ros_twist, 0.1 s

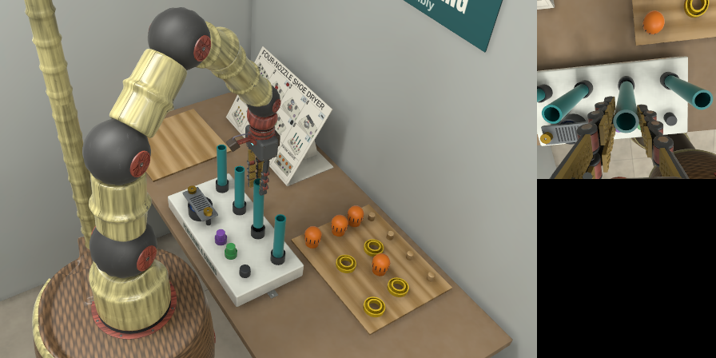R 417 312 1004, -1 -1 -100, 17 -98 0, 28. Base. Camera 27 -809 2144, 25 68 -69, 95 -31 4

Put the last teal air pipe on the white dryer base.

twist: {linear: {x: 0.004, y: 0.000, z: -0.002}, angular: {x: 0.00, y: 0.00, z: 0.00}}
gripper: {position: 0.025}
cmd_vel: {linear: {x: 0.000, y: 0.000}, angular: {z: 0.00}}
